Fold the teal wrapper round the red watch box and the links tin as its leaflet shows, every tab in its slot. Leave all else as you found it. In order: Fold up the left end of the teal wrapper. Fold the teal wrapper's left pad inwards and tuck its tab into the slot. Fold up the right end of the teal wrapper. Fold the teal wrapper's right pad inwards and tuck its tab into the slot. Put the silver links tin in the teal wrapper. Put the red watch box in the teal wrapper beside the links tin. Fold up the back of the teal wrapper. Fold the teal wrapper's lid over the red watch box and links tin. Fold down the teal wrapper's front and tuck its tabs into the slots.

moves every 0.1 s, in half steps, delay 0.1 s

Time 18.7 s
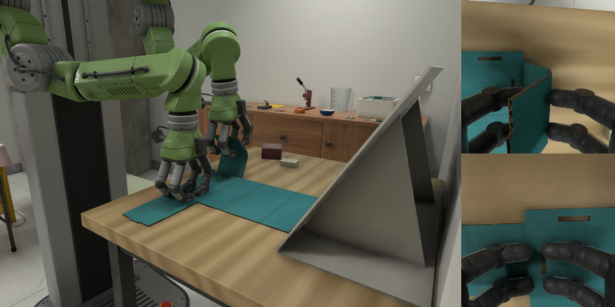C516 R475569398502600501558498581008t518488628i518511628m482512628r482488628e400505415 L498554431510599513557483581018t518516628i518483631m482482631r482516629e449507485

L478504470494500507500r500500503
L481500478494500505500t500502504r500502504
L491500489t500503504r500503504
Lt500503503r500503503
Lt500503502r500503502
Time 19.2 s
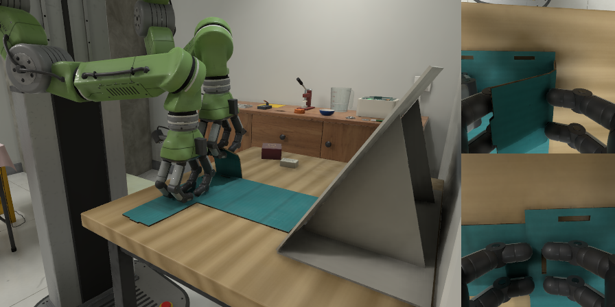C516 R475569398502600501558498581008t518488628i518512628m482512628r482488628e400505415 L493553424507599509557489581016t518515630i518483631m482482631r482515630e450507482

Lt500503502r500503502
L502498504499500503500t500507502i500497500m500498500r500507502
L508484512494500505500t500514501i500492500m500492500r500514501
L513468518489500509500t500520501i500486500m500487500r500520500
L517456523487500510500t500514500m500488500r500518498
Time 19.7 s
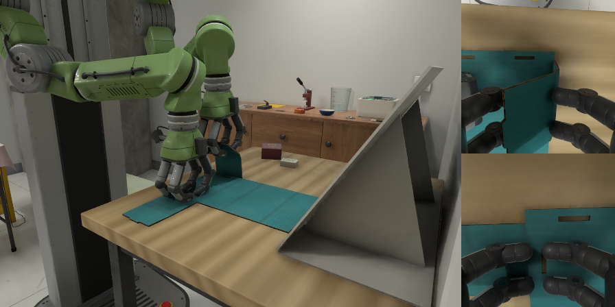C516 R475569398502600501558498581008t518488628i518512628m482512628r482488628e400505415 L493551424505600507557491581027t518522632i518480631m482480631r482522632e450507483

L521454528487500510500t500504500r500512498
L528462538487500510500t500498500r500500499
Re498504501 L535472548487500510500t500497499r500495500e498480521
Re498506501 L541482556487500510500r500494500e496476521
L546492563485500511500t500499499r500496500e497480519
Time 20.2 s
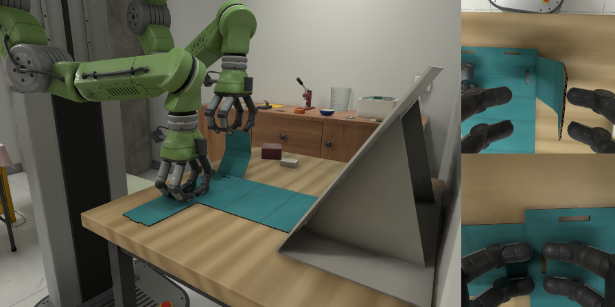C516 R475569398502600501558498581008t518488628i518512628m482512628r482488628e400505415 L499541433496600494558507581049t518533632i518468631m482468631r482536631e450504487

L546504563485500511500
L541514556488500508500
L526526539
L512530517500500500500
L494530492500500500500
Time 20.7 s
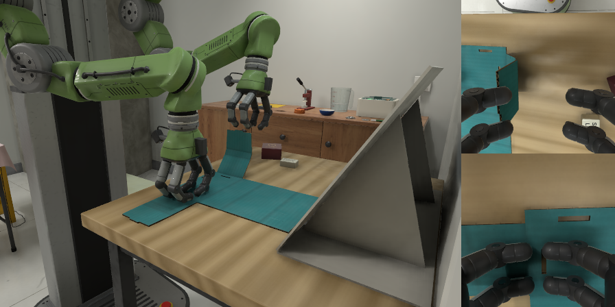C516 R475569398501600501558498581008t518488628i518512628m482512628r482488628e400505415 L509543447488598483557521580048t518532631i518468631m482468631r482532631e451502491

L479526472
L467520456498500501500
L462520449
L465518452
L471520460
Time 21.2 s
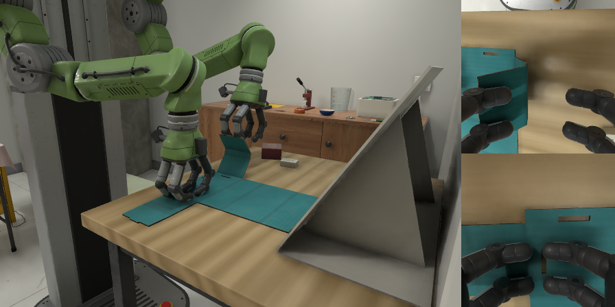C516 R475569398502600501558498581008t518488628i518512628m482512628r482488628e400505415 L504549440487597482557522579048t518532631i518468631m482468631r482532631e449505491

L476526467
L480532474502500499500
L486538482
L491540491
L495538494
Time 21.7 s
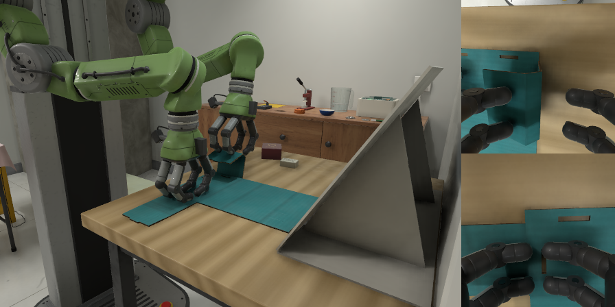C516 R475569398502600501558498581008t518488628i518512628m482512628r482488628e400505415 L498556432487598483556521580048t518532631i518468630m482468630r482532631e448507490

L495532494
hold
L497506499
Li500499500
hold
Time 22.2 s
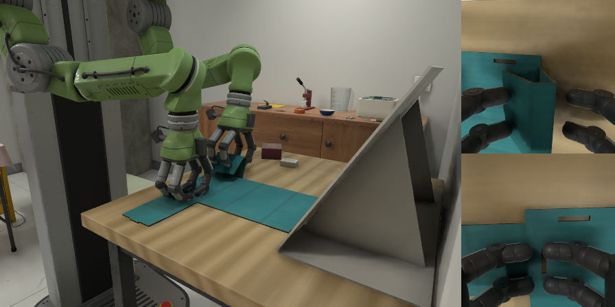C516 R475569398502600501558498581008t518488628i518512628m482512628r482488628e400505415 L497562430487598483557521580048t518532631i518468631m482468631r482532631e447507491

Lt500497500i500500501r500496500
L499504498501500497500t500491500i500501500r500490500
L498506496505500496500t500489500i500501500r500488500
L496508495506500495500t500489500r500488500
L496508495506500495500t500491500r500490500
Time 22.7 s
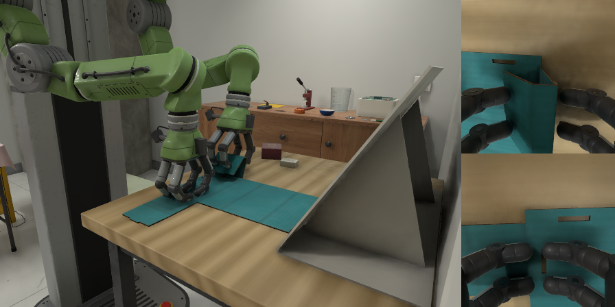C516 R475569398502600501558498581008t518488628i518512628m482512628r482488628e400505415 L497563430489598485557519580039t518523631i518468631m482468631r482523631e447507491

L495510494510500493500t500493500r500495500
L494508492514500492500t500500499i500502499m500502499r500498499
L494506492515500489500t500505498i500508498m500508498r500495497
L494506492517500488500t500503498i500510498m500510498r500493497
L494506492517500488500i500509498m500509498r500492497
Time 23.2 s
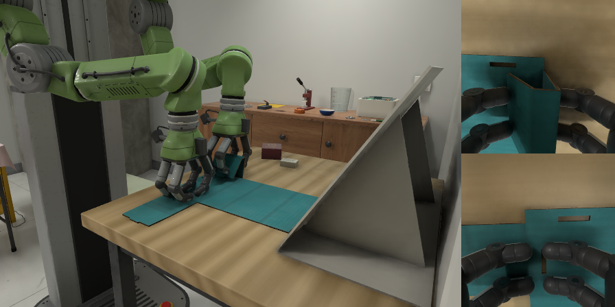C516 R475569398501600501558498581008t518488628i518512628m482512628r482488628e400505415 L496565429496600494558508581033t518518630i518470630m482469630r482516630e447507489

L494506492515500489500t500497499i500508498m500508498r500491497
Lm500507498r500489495
Lt500497498i500507498m500507498r500487494
Lt500496498m500507498r500486493
R500500500500500500500 L500500500500500500500i500508498m500508498r500485493
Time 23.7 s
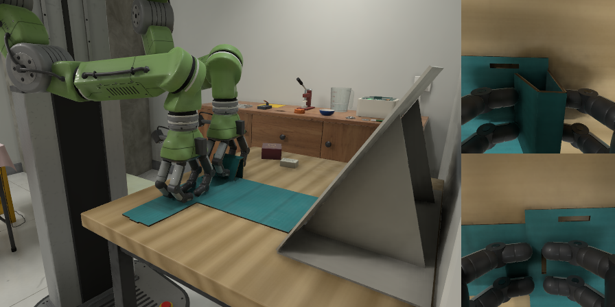C516 R475569398502600501558498581008t518488628i518512628m482512628r482488628e400505415 L496566428503600503557496582028t518519629i518475628m482475628r482518631e448507487

Lt500496498i500508498m500509498r500485493
R499502498 Lt500496498i500508498r500485493
Ri500502501 L497500499i500507498m500508498
Lt500494499i500510497m500510497r500485493
Lt500494499i500509497m500510496r500485493
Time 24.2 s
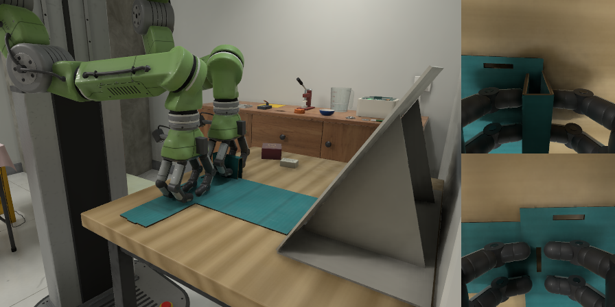C516 R476569397501600501558498581011t518486629i518513629m482514630r482486629e400505415 L496566428503600503557496582017t518514627i518482627m482481627r482511628e448507487

R494508501 L497502497i500510496m500511495r500484492
R490514502 L497506497502502499500t500495498i500511495r500483491
R490518502501500502500 Lt500495497m500512494r500482490
L495504498t500494497i500512494m500513494
Li500513494m500514493r500481489
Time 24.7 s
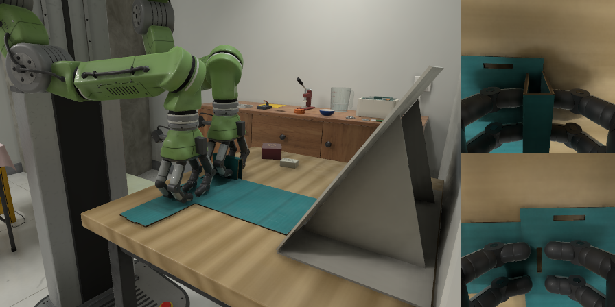C516 R476569397502600501558498581012t518486629i518514629m482514629r482486629e400505415 L496566428504600504557495582014t518512627i518482628m482482628r482511629e448507487

Lt500494496i500514493r500480488
Lt500493496m500515492
R490506502 L497506497499500503500i500515492m500516492r500479487
R487488501 L496512495497500503500t500492495i500516491m500516491r500478486
R486476493 L496518495495500504500m500517491
R487472480501500497500 L497522497495500504500t500491495i500517491m500518490
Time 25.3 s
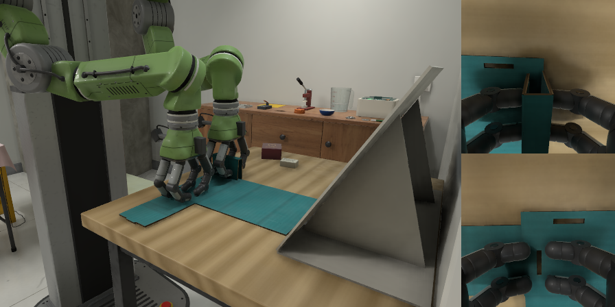C516 R474568398501600501558499581013t518486630i518515630m482514630r482486630e399505415 L496566427503600503557496582014t518512627i518482627m482482628r482511629e448507487

R470480458504500498500m500501501r500499501 L497528497496500506500i500518491r500477486
R454488431507500497500t500499500 L497530497496500506500m500519490r500476486
R442496414507502497500 L497530497t500490495i500519490m500520489r500476485
R440500411507502497500 Li500519490r500475484
R449504424 Lt500489494m500520489r500474483
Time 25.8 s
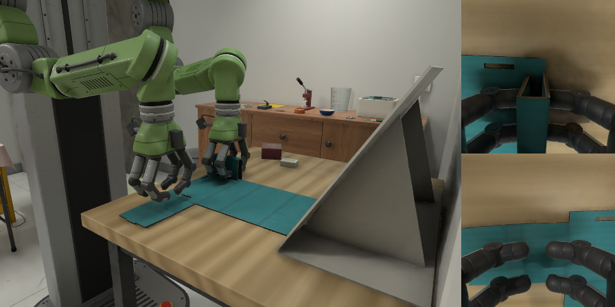C516 R465563385504600505558493581014t518485630i518515630m482515631r482485631e393505414 L496567427500600498558502582014t518512627i518482627m482482627r482512628e448507488

R462512445502500499500 Li500520489m500521489r500473482
R476518467 Lt500488493i500521488
R487522482498500501500
R495520489
R498518495
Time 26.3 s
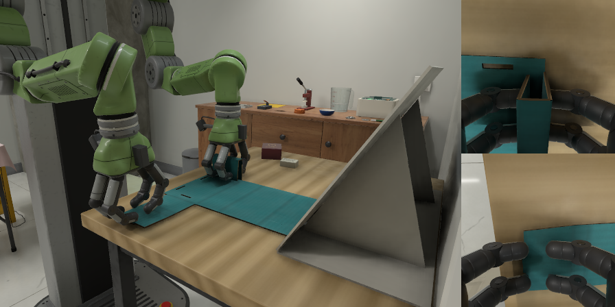C516 R456566372505600508558491581014t518484630i518515630m482515631r482485631e390506412 L496568426500600498557502582013t518512626i518483626m482482626r482511628e448508487

R500512500
R502506504
R506504508502500499500
R507504510r500499501
R507502510504500498500
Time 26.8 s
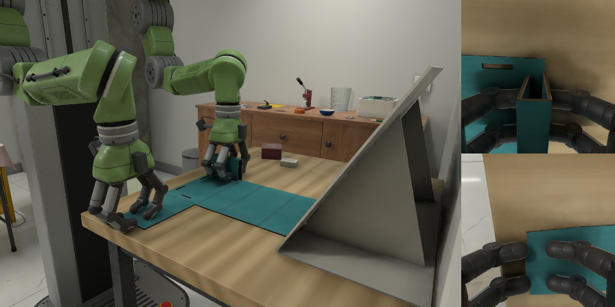C516 R456568372506600507559491581015t518484630i518515630m482515631r482485630e390506412 L496568426500600498557502582014t518512626i518483626m482482627r482511628e448508487

R506500508505500498500t500502500 Li500520489
R503496507505500498500r500499501
R503492507505500498500t500505499r500500501
R505488506t500506498
R505484506t500507497r500501500
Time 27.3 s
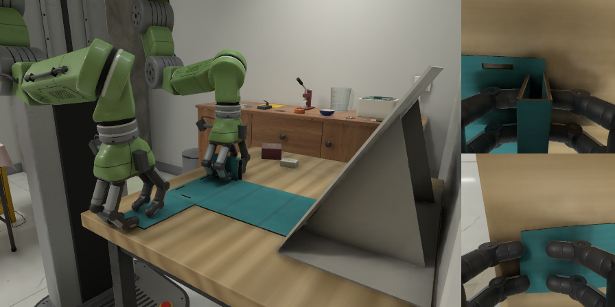C516 R456567373508599510558487580019t518480633i518515630m482515631r482484631e390506412 L496568426500600498558502582014t518512627i518482626m482482627r482511629e448508487

R506482508502500499500t500509496
R508482512t500509495
R510480513t500510495
R512482517t500511494
R513482520t500512494
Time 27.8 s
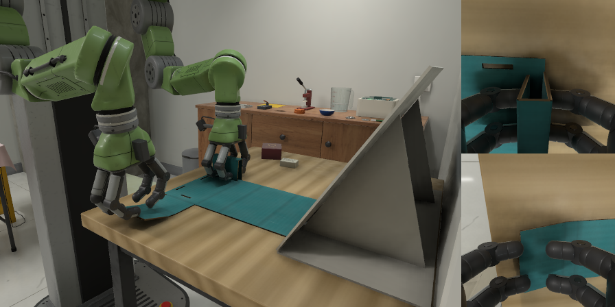C516 R457562374508599511558487580019t518480633i518515630m482515631r482485631e390505412 L496568426500600498558501582014t518512627i518482626m482482627r482512629e448508487

R514484522t500513493
R517488523t500514493
R517492523t500514493r500498501
R511494515t500502500
Rt500494504
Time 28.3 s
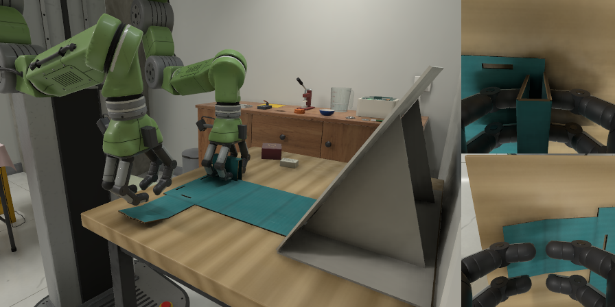C516 R460559378508599511558486580006t518492626i518515630m482515631r482485631e391505412 L496568426500600498558502582014t518512627i518482626m482482627r482511629e448508487

Rt500492504
hold
Rt500497501
hold
R503500501
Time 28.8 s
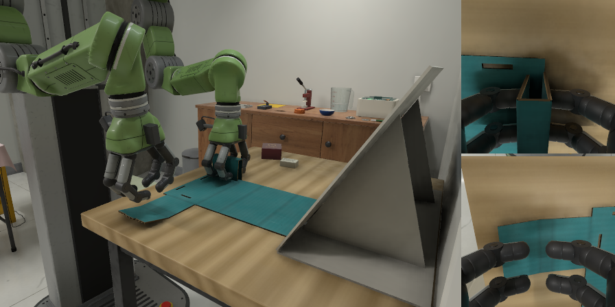C516 R460558378508599511558486580014t519485630i518515630m482515631r482484631e391505412 L496568426500600498558502582014t518512627i518482626m482482627r482511629e448508487

R504502500
hold
hold
R498500496
R488498479498500501500
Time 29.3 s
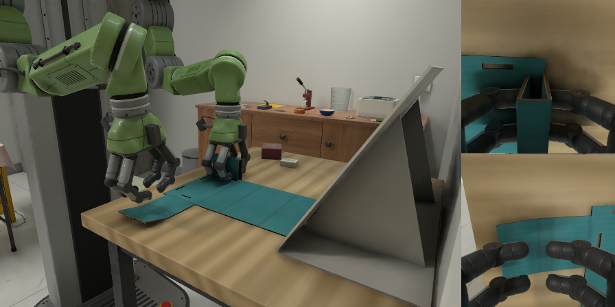C516 R461558378508599511558486580014t519485630i518515630m482515631r482484631e391505412 L496568426500600498558502582014t518512627i518482626m482482627r482511629e448508487

R476498462496500502500
R474498457
R479502463497500503500
R490520478
R500540496
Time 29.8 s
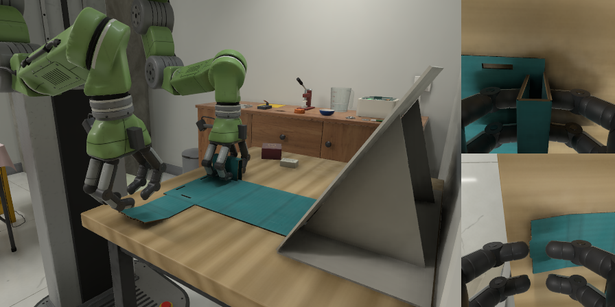C516 R456559369507599509558489581014t519485630i518515630m482515631r482484631e391504410 L496568426500600498558502582014t518512627i518482626m482482627r482511629e448508487

R502548504
R503542503
R501532502
R500520500
R502508504m500501500
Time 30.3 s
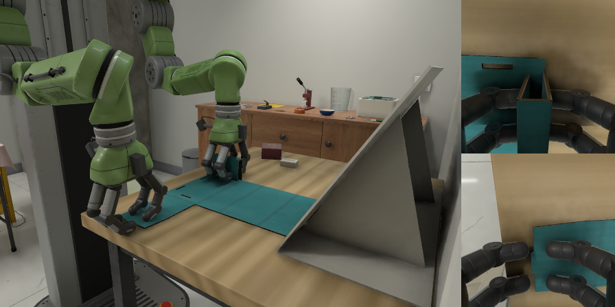C516 R456569370506599509558489581014t519485630i518515630m482515630r482484631e391506410 L496568426500600498558502582014t518512627i518482626m482482627r482511629e448508487

R505506506
R507504510502500499500i500501501
R508504512r500500501
R506502508504500498500 Lt500489494i500520490m500520489r500474483
R503498507
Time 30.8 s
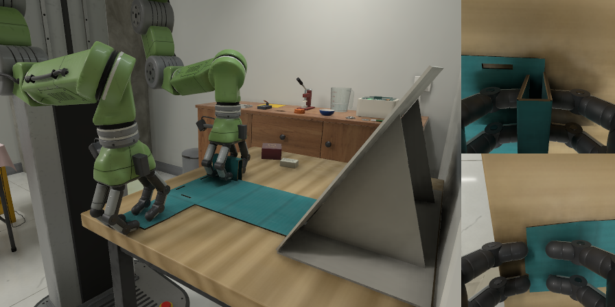C516 R457569371507599509558488581015t519483630i518515630m482515630r482484630e391506411 L496568426500600498558502582014t518512627i518482626m482482627r482511629e448508487

R502494505504500498500
R502488505t500502500
R503484503r500502500
R504482505r500503499
R505482506t500503499
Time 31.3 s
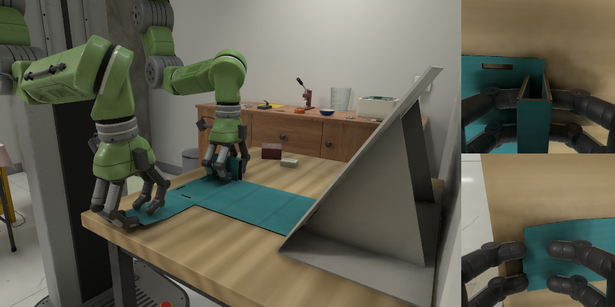C516 R457566372508599511558486580017t519483632i518515631m482516630r482483632e391506411 L496568426500600498558502582014t518512627i518482626m482482627r482511629e448508487

R507482510t500503499r500503499
R509482511r500504498
R510482513t500504498
R512482517
R513484518r500505498
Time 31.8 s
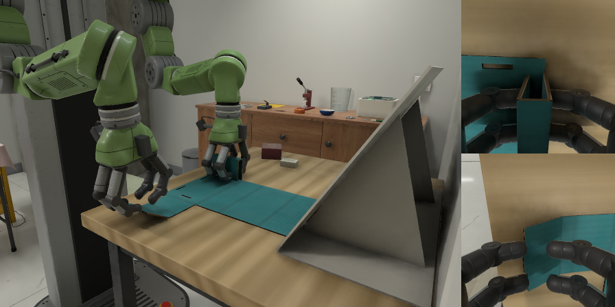C516 R458561373508599511558487580016t519483631i518515631m482516630r482483631e391505411 L496568426500600498558501582014t518512627i518482626m482482627r482511629e448508487

R513488520t500504498
R513492520t500504499
R511498515r500504499
R506502508
hold
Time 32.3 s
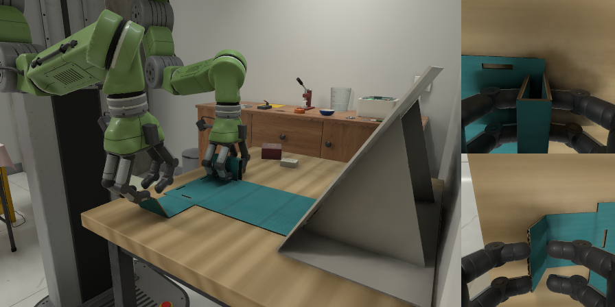C516 R460558376508599511558487580013t519487629i518515631m482516630r482486629e392504411 L496568426500600498558502582014t518512627i518482627m482482627r482511629e449508487

Rr500501501
R501506502t499498502i500502500m500502500r500498501
R494508492504500498500t499497502
R484512479505500496500t500496502r500497501
R481518473506500495500r500497501
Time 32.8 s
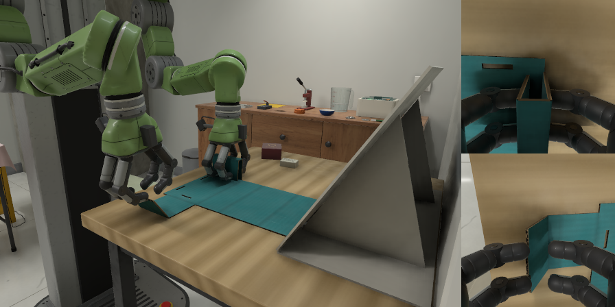C516 R459558375509599512558485580017t518484630i518517631m482517631r482485630e392504411 L496568426500600498557502582014t518512627i518482626m482482627r482511629e449508487

R482522475508500494500
R489528485508500494500
R498532495505500496500
R508526507
R516520521
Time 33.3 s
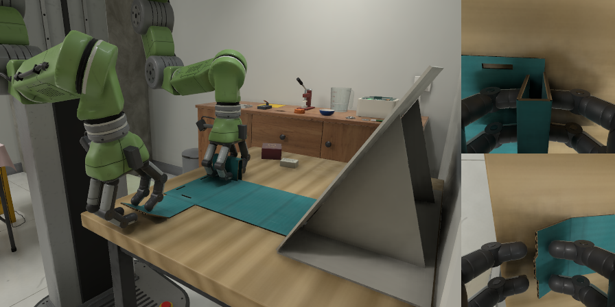C516 R457565371513597518557478579018t518483631i518517631m482517631r482483630e390505409 L496568426500600498557502582014t518512627i518482626m482482627r482511629e448508487

R520512530496500502500
R523508531494500505500
R522506530490500507500
R521504528487500510500
R516498521483500512500
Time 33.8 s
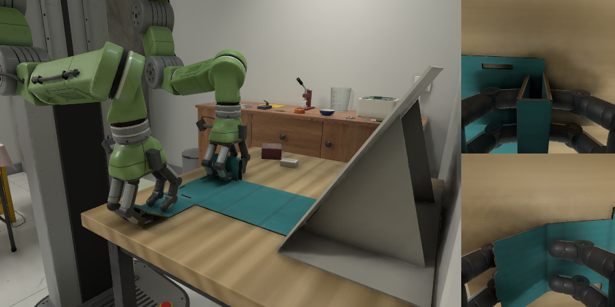C516 R462568379508599511558486580019t518483631i518517631m482517631r482482631e392506412 L496568426500600498557502582014t518512627i518482626m482482627r482511629e448508487

R513494514480500513500
R507492510478500514500t500501499r500501500
R506490508477500517500
R506492508476500520500r500503499
R505496506476500520500
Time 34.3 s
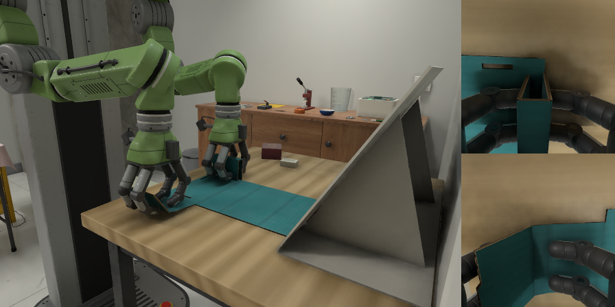C516 R464566380496600493558508581019t518481631i518517630m482517631r482481631e395505413 L496568426500600498558502582014t518512627i518482626m482482627r482511629e448508487

R505498506476500520500
R505500506475500518500t500503498r500504498
R504500505475500518500
R504502505477500517500t500504498r500505498
R502500505484500514500t500504498i500502501
